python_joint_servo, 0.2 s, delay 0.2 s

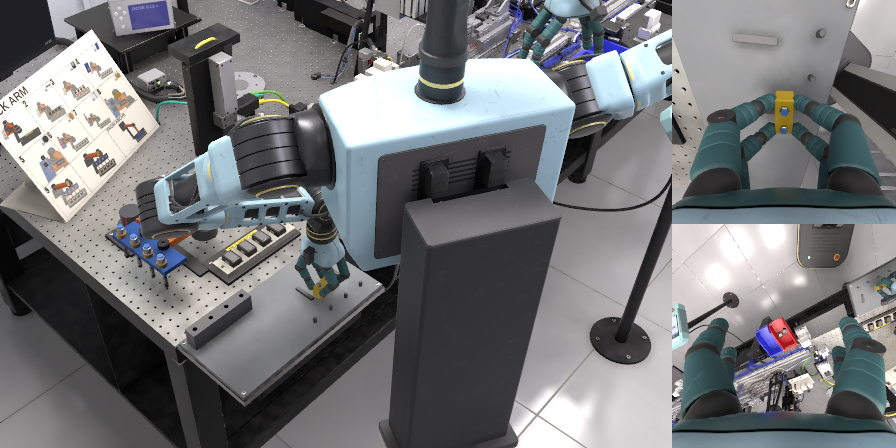R joints 36 120 -11 130 -53 95 120, 290 -349 496, 0 0 -100, 0 100 0, 112, tips 19 -66 131, 19 66 131, -19 66 131, -19 -66 131. L joints 41 38 -94 109 -140 74 -66, 290 102 48, 0 0 -100, -83 -56 0, 14, tips 18 15 129, 19 -14 130, -19 -15 130, -19 15 130. Torso joints 922. Base. Camera -758 396 1180, 71 -22 -67, -30 -95 0
right.servo_j([0.633, 2.092, -0.189, 2.277, -0.927, 1.652, 2.087])
right.gripper.move(0.112)
right.move_thumb(0.019, -0.066, 0.131)
right.move_index(0.019, 0.066, 0.131)
right.move_middle(-0.019, 0.066, 0.131)
right.move_ring(-0.019, -0.066, 0.131)
left.servo_j([0.713, 0.658, -1.635, 1.902, -2.436, 1.285, -1.147])
left.gripper.move(0.014)
left.move_thumb(0.018, 0.015, 0.129)
left.move_index(0.019, -0.014, 0.130)
left.move_middle(-0.019, -0.015, 0.130)
left.move_ring(-0.019, 0.015, 0.130)
torso.move(0.922)
base.move(0.000, 0.000, 0.000)

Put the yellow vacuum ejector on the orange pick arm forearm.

right.servo_j([0.636, 2.092, -0.191, 2.278, -0.927, 1.653, 2.086])
left.servo_j([0.862, 0.900, -1.535, 1.955, -2.199, 1.278, -1.410])
left.gripper.move(0.000)
left.move_thumb(0.018, -0.002, 0.121)
left.move_index(0.019, 0.014, 0.114)
left.move_middle(-0.019, 0.012, 0.115)
left.move_ring(-0.019, -0.013, 0.115)
